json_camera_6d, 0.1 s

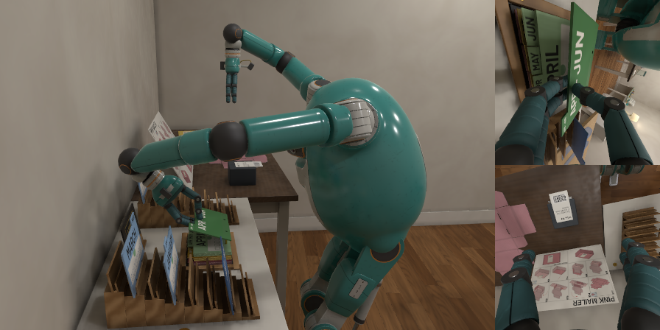R -59 -266 1650, -1 96 28, -3 28 -96, 126, tips 0 -75 146, 12 74 147, -12 74 147. L -133 142 1171, 72 65 25, 68 -73 -8, 0, tips 0 -1 142, 12 -13 149, -12 -14 150. Base. Camera 576, 1 -96 -28
{"right": {"position": [-0.059, -0.266, 1.650], "rotation": [1.000, 0.020, -0.020, -0.025, 0.284, -0.959], "gripper": 0.126, "thumb": [0.000, -0.075, 0.146], "index": [0.012, 0.074, 0.147], "middle": [-0.012, 0.074, 0.147]}, "left": {"position": [-0.133, 0.142, 1.171], "rotation": [-0.123, -0.228, 0.966, 0.681, -0.727, -0.085], "gripper": 0.000, "thumb": [0.000, -0.001, 0.142], "index": [0.012, -0.013, 0.149], "middle": [-0.012, -0.014, 0.150]}, "base": [0.000, 0.000, 0.000]}

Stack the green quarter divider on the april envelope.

{"right": {"position": [-0.059, -0.266, 1.650], "rotation": [1.000, 0.020, -0.020, -0.025, 0.284, -0.959], "gripper": 0.126, "thumb": [0.000, -0.075, 0.146], "index": [0.012, 0.074, 0.147], "middle": [-0.012, 0.074, 0.147]}, "left": {"position": [-0.134, 0.149, 1.173], "rotation": [-0.123, -0.229, 0.966, 0.681, -0.727, -0.085], "gripper": 0.000, "thumb": [0.000, -0.010, 0.138], "index": [0.012, 0.007, 0.140], "middle": [-0.012, 0.000, 0.144]}, "base": [0.000, 0.000, 0.000]}
